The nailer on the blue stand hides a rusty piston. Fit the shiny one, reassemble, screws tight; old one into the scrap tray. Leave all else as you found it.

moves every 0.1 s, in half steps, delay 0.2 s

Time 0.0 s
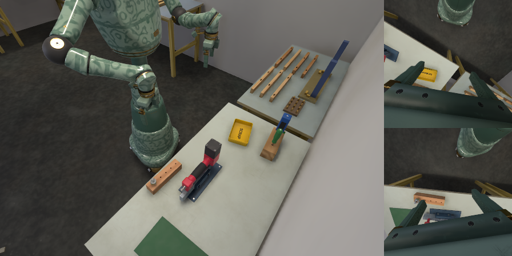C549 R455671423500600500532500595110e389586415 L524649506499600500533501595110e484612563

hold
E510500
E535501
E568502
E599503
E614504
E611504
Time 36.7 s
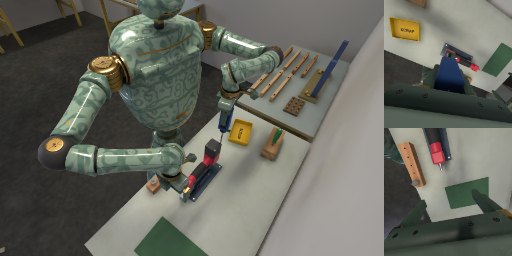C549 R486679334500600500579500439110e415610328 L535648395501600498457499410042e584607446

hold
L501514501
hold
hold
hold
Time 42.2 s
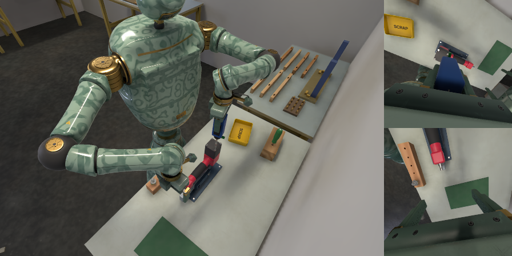C549 R486679334500600500579500439110e415610328 L528648386502600499457499410042e578606436

hold
L501512501
hold
hold
hold
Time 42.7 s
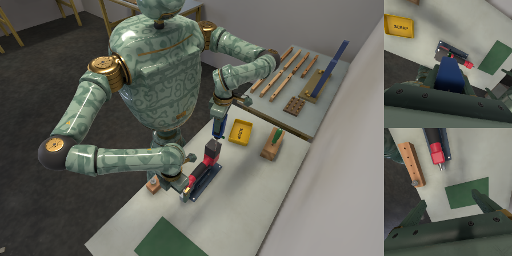C549 R486679334500600500579500439110e415610328 L528648386502600499457499410042e578606437

L497494503
L492478506
L472476523
L449486540
L451504537
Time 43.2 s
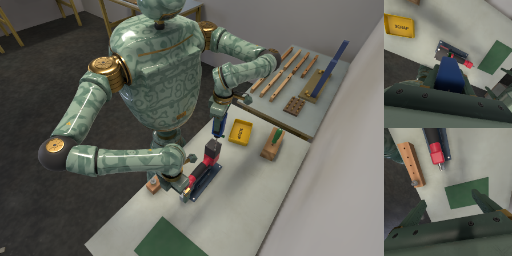C549 R486679334500600500579500439110e415610328 L526645387501600499457500410042e577604436

L471516520
L491514508
hold
hold
hold
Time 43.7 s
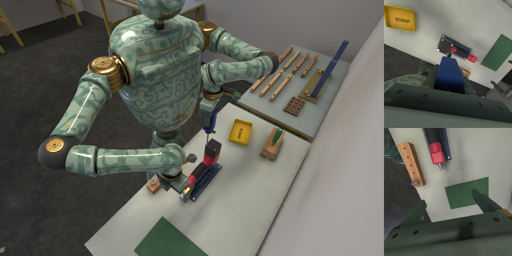C549 R486679334500600500579500439110e415610328 L519648392501600499457500410042e576607434

hold
hold
hold
L500500500
hold
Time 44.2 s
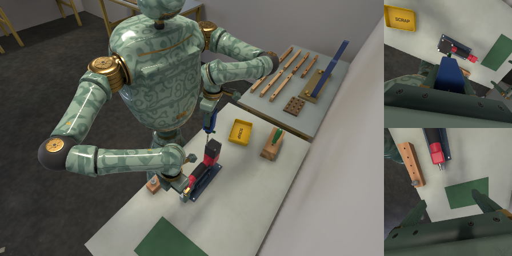C549 R486679334500600500579500439110e415610328 L519647392501600499457500410042e576607434

hold
hold
L500500503
L500506503
L500510503
L499512501
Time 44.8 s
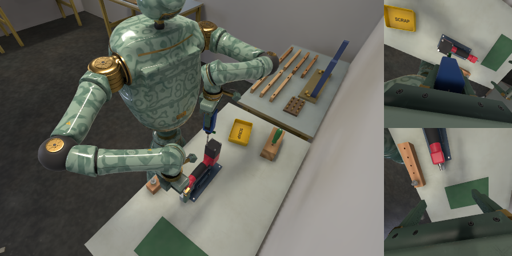C549 R486679334500600500579500439110e415610328 L519648393501600499457500410042e576608435

L500514500
hold
hold
L501512501
hold
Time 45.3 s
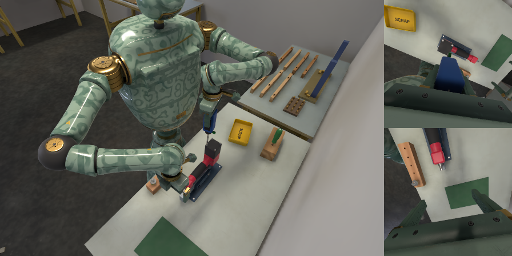C549 R486679334500600500579500439110e415610328 L519648393502600499457500410042e576607434

L500512500
hold
hold
hold
hold
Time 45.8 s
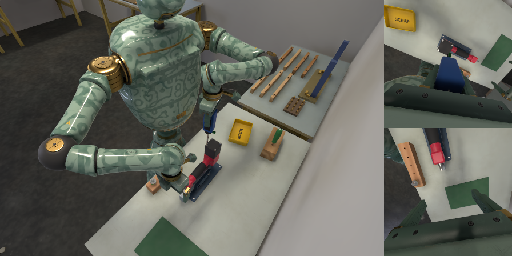C549 R486679334500600500579500439110e415610328 L519648393502600499457500410042e576607434

L500512500
hold
hold
hold
hold
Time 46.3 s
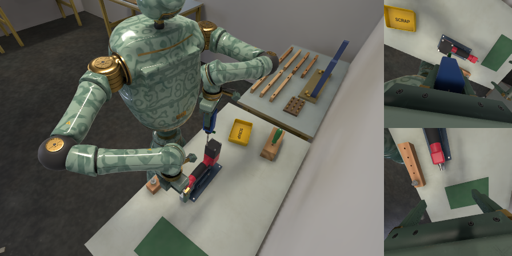C549 R486679334500600500579500439110e415610328 L519648393502600499457500410042e576607434

L501512501
hold
hold
hold
hold
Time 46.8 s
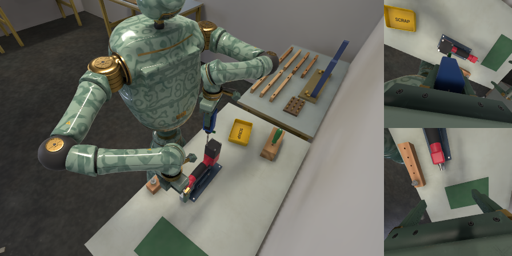C549 R486679334500600500579500439110e415610328 L519648393502600499457500410042e576607434

hold
L500514500
hold
hold
hold
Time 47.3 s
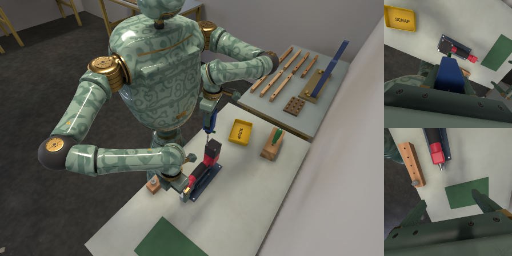C549 R486679334500600500579500439110e415610328 L519648393502600499457500410042e576607434

hold
hold
hold
hold
L500502500
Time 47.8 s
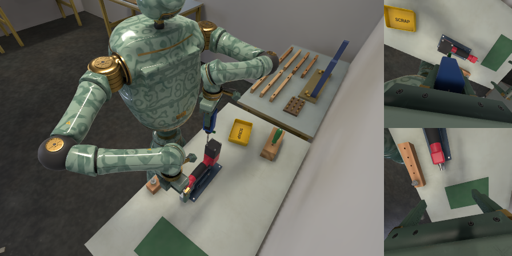C549 R486679334500600500579500439110e415610328 L519648393502600499457500410042e576607434

L500492500
L500480500
L500474503
L497482503
L499492501
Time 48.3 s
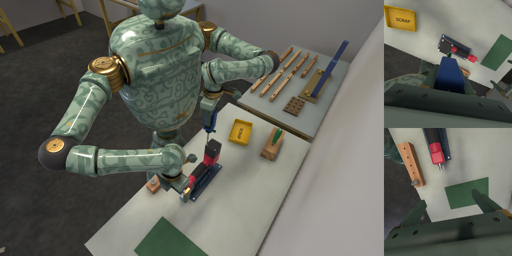C549 R486679334500600500579500439110e415610328 L520645393501600499457500410042e576605434

L500496500
hold
R502500504500500500475 L500494503
R509500516 L504482504
R520500531 L515470508
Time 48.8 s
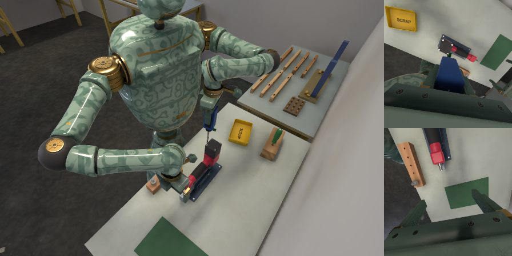C549 R486679334500600500579500439108e415610328 L520644393501600499457500410042e576604434

R534502552 L544474520
R548502572 L573486533500502500500
R557502586 L593496543
R560502589 L599500545500502500500
R560502589500498500500 L599504545500504497500
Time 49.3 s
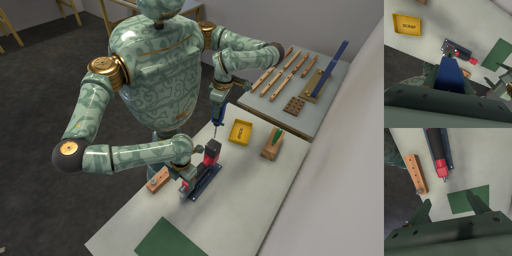C549 R496680348500600500579500439085e427612327 L533640398501600499456499410042e584601446

R559502587 L597504544500504497500e537504594
R558502589 L597502544e528502592
R559502590 L597502544501502499500
R559500590 L599502545501504499500
R558502589 L598502547
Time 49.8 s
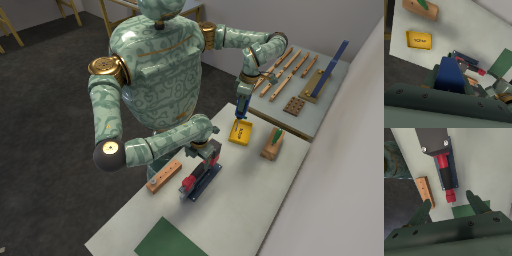C549 R511680371500600500579500439085e451616332 L558641410501600499454500411042e594601471

R554502583 L597500544500502500500
R551502575 L597502544499504499500
R539502559 L597502544500504497500
R526500540 L597502544
R512500519 L596504543501502499500
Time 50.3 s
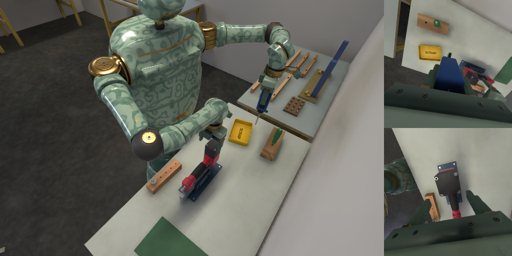C549 R525681392500600500579500439085e472619343 L584642421501600498451499413042e595600492

L597510541501504499500
L594520541
L592532541500504497500
L584550538
L574564531500502500500
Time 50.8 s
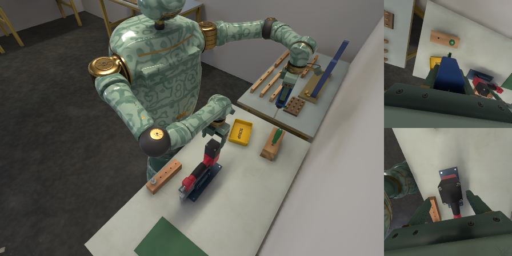C549 R527681394500600500579500439085e474619344 L609647432501600499448500415042e593601503

L558580525500502500500
L545588519
L529592512
L516588506
L507570501
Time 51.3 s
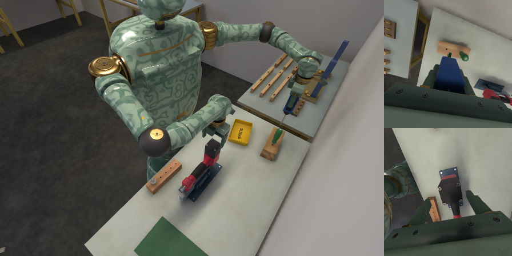C549 R527681394500600500579500439085e474619344 L624668439501600498447499415042e592608505

L501546499
L497522497
hold
hold
hold
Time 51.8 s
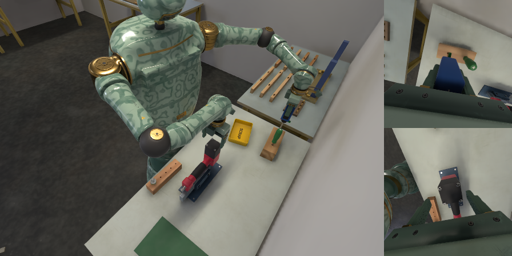C549 R527681394500600500579500439085e474619344 L625679439502600498447499415042e592612504

hold
hold
L497496500
hold
L497496500
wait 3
R501514499500500500495 L500512500
R504532496e498526506 L500526500501500499500
R505550494 L500532500
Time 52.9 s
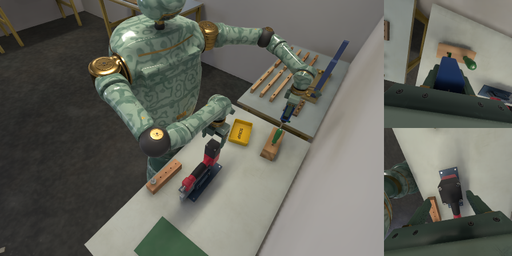C549 R527682394500600500579500439080e474620344 L624680439502600498447499415042e592613504

R504558496500502500500 L500528500
R500558497 L500536500
R499550499 L500546500
R500536500 L497556500
R500522500 L499552499
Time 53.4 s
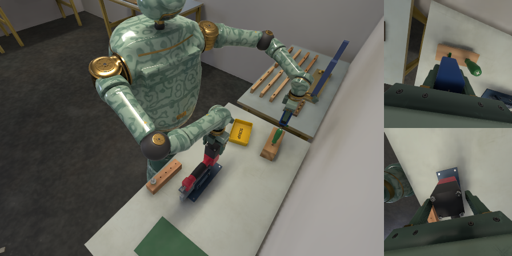C549 R528697393500600500579500439080e473628347 L625692439502600499447500415042e592617502

R497512500 L499540501
L499524501
L499510501
hold
hold
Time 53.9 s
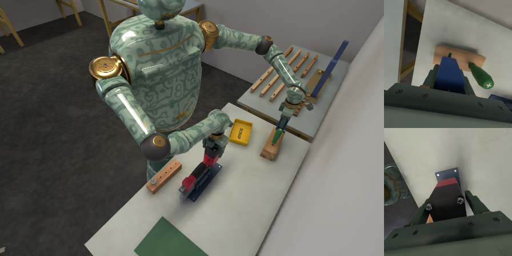C549 R528699393500600500579500439080e473630347 L625700439502600499447500415042e592621500

R499498501500500500460
R499498501500500500460
R499498501500500500460
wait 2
R500500500500500500460
R500500500500500500490 L499498501500500500524
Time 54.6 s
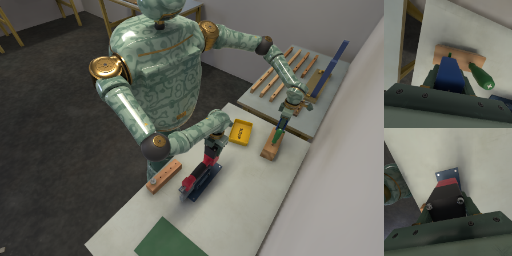C549 R528699393500600500579500439058e473630348 L625700439502600499447500415042e592621500

R500500500500500500490
R499500501500500500490
hold
hold
hold
R499496499
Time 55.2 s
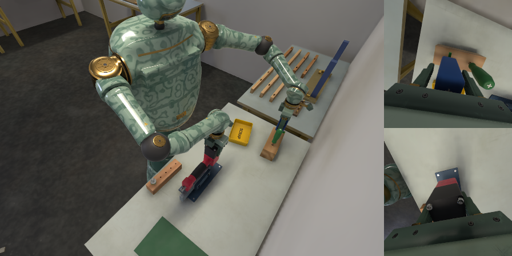C549 R528699393500600500579500439058e473630348 L625700439502600499447500415066e592621500

R499492499
R500488500
R499486501
R499488501
R500492500
R500496500
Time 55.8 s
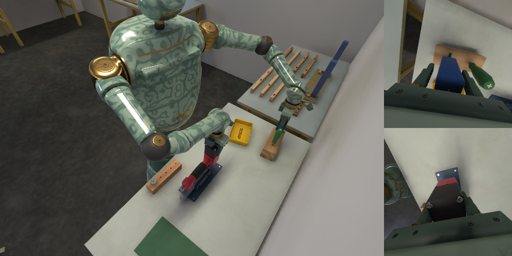C549 R528697393500600500579500439058e473629347 L625700439502600499447500415066e592621500

hold
hold
R499478501 L499482499
R499456501 L500460500
R500426500 L499432501
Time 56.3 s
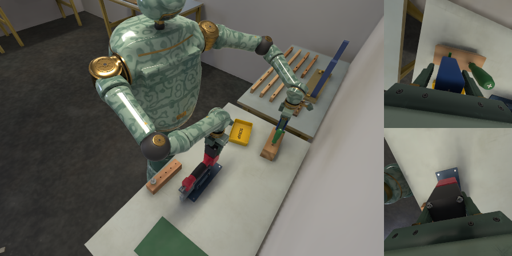C549 R528695393500600500579500439058e473628347 L625699439502600499447500415066e592620500

R499404499 L496414502
R485394490e492442476 L490402499500502500500
R467404476 L481408497501506501500
R444444455 L473438495501526501500
R426486439 L467470492503550500500
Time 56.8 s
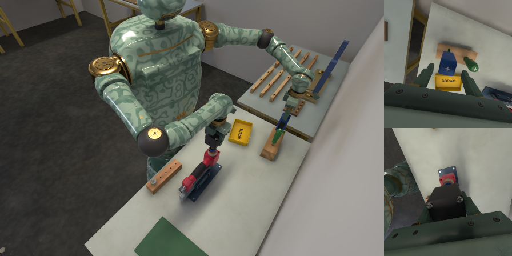C549 R525673390500600500579500439058e471615341 L623678439502600499445500416066e592612504

R414522431 L463496491503562500500
R414536431 L460506491501564501500
R414542434 L454510491500564500500
R415544436 L451512492500562500500
R415544436 L453514490501562499500
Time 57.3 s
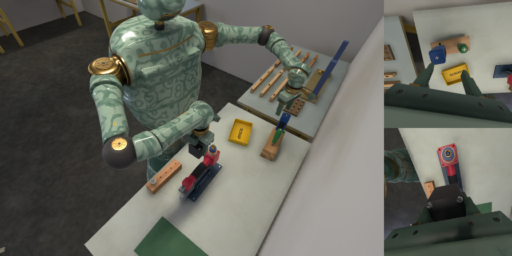C549 R505677374500600500579500439058e447615330 L613676436501600499411501454066e592611506

R415542436e388514491 L453516490503562500500e502496494
R415542433 L451514489501564501500
R417542434 L451514489501564501500
R415542436 L453514490500562500500
R417542437 L454514491500562500500
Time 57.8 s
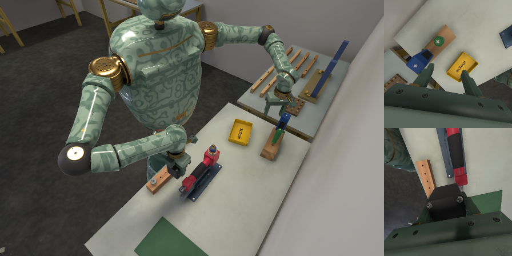C549 R483689356500600500579500439058e418617328 L601680433500600499400501509066e592610504

R417546437 L454514491501560501500
R421552438 L457512491503554500500
R427564443 L468510493501542499500
R435576450 L480506496500528500500
R448588462 L490504499499514501500
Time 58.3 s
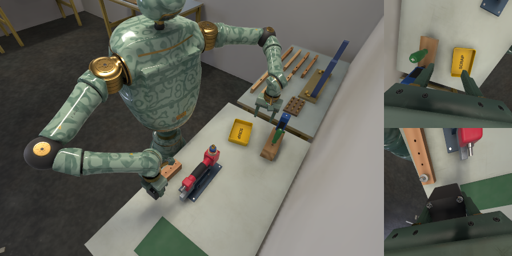C549 R463703340500600501579500439058e397618334 L590683431501600500417501556066e593611502

R461596471 L496500502
R478600483
R490594491
R497574497 L500500500
R500550500
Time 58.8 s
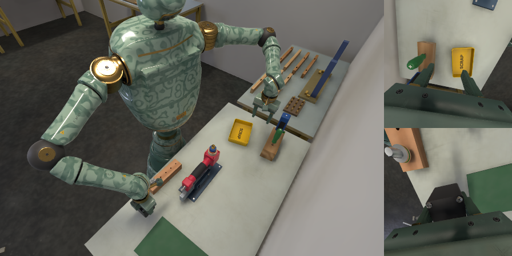C549 R454728333499600501579501439058e398627335 L589684431500600499421500561066e593612502

R500532503
R500522503
R501510501
R500504500500498500522
hold
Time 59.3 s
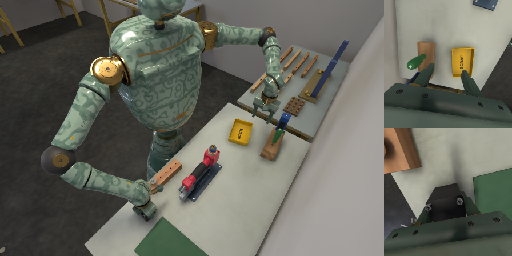C549 R454737333500600500579500439058e401632336 L589684431500600499421500561066e593612502

R500500500500500500500
hold
hold
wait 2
R499482501
R500460500
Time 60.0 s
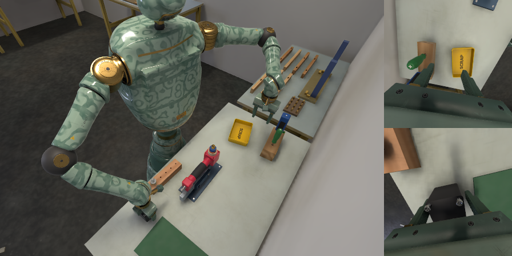C549 R454737333500600500579500439080e401632336 L589684431500600499421500561066e593612502

R500434500
R501412501e471450496
R506400505e471446496
R515396510500500500488
R528400522
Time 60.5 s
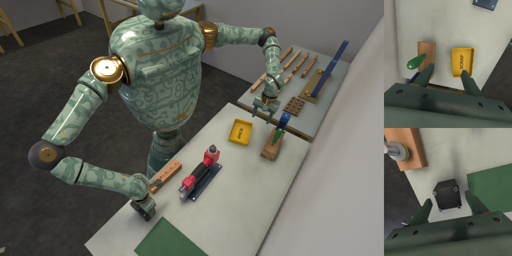C549 R454716334500600500579500439080e395622335 L589684431500600499421500561066e593611502

R543408533501500501500
R558424546
R571438555
R577448561
R577452563
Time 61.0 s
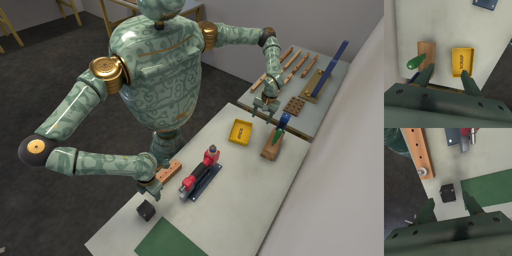C549 R466697343500600500579500439068e399616333 L589684431500600499421500561066e593612502

R577454563
R580456563
R580456563
R579454562
R577454563
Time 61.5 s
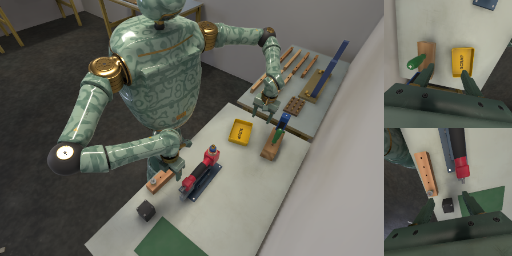C549 R486685359499600500579500439068e422617328 L589684431500600499421500561066e593612502

R577456563
R577456563
R577456563
R579458565
R579464565
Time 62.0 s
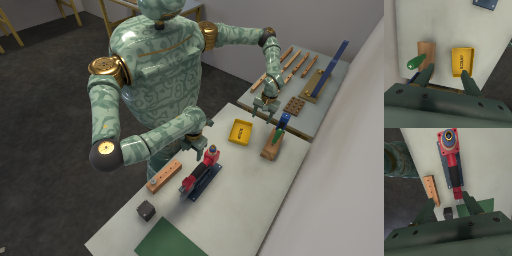C549 R508673377499600500579501439068e450614331 L589684431500600499421500561066e593612502

R579488565
R574516561
R558554546
R537584530
R516602515
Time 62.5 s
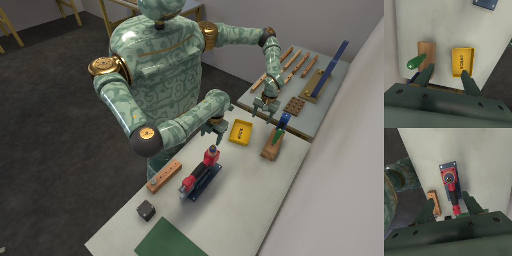C549 R526677392499600500579501439068e472615342 L589684431500600499421500561066e593612502

R504602504
R499582499
R496562499
R497540500
R499528499e492524506
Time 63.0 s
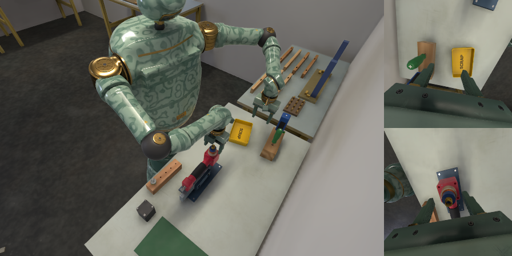C549 R528696393499600500579501439068e473628347 L589684431500600499421500561066e593612502

R500514500
hold
hold
R497500500500500500471
hold
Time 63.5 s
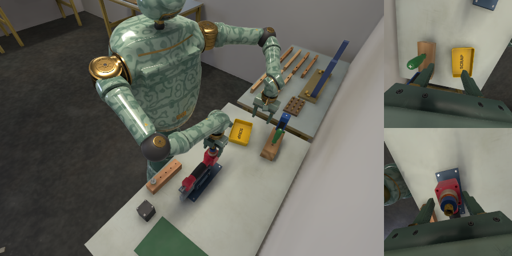C549 R528700393500600500579500439065e473631348 L589684431500600499421500561066e593611502

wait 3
R497500500500500500495
hold
hold
R497482500
R499464501
R499448501
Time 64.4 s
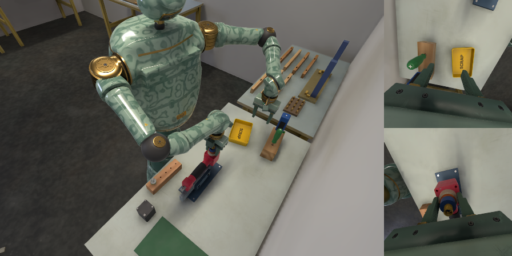C549 R528700393500600500579500439042e472631348 L589684431500600499421500561066e593611502

R497444500 L496498499501500499470
R496442496 L484500491
R492446488 L468502482500500500500
R481458470 L446504468
R469472451 L427504456
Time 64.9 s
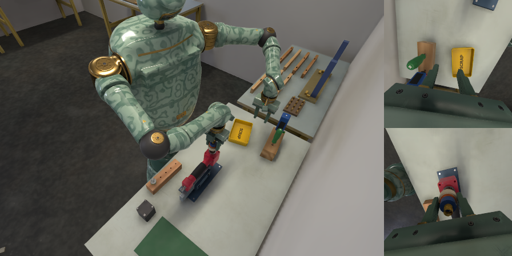C549 R527687392500600500579500439042e472622344 L587684430500600500421500561036e593612499

R456492429 L412506449
R447508412 L407506445
R439518406e410502457 L406506443
R439518406e407504463 L406506446
R439518406 L406506446499500501500
